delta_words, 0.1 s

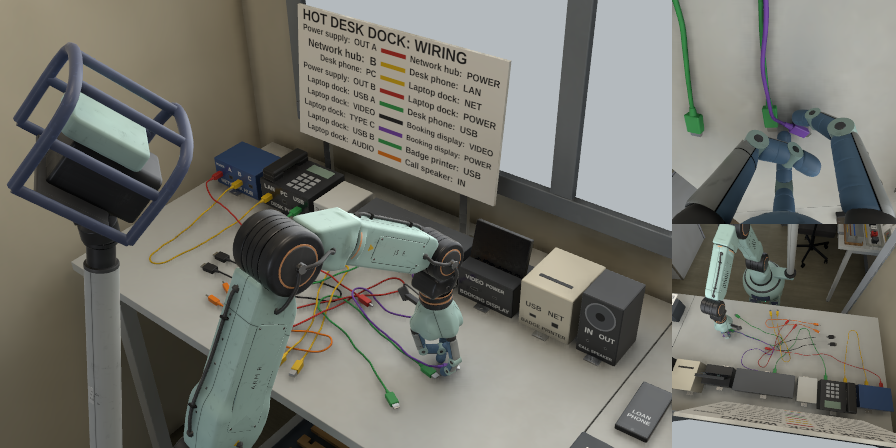R 111 1161 1164, 1 100 -4, 99 -1 12, 29, tips 0 29 102, 17 10 146, -16 10 147. Base. Camera 1179, -4 58 81, 100 7 0

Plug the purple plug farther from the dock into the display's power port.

R left 1 down 1 tipaway 2 cw 3 tipright 3t500500499i500500500m500501499 B500500500
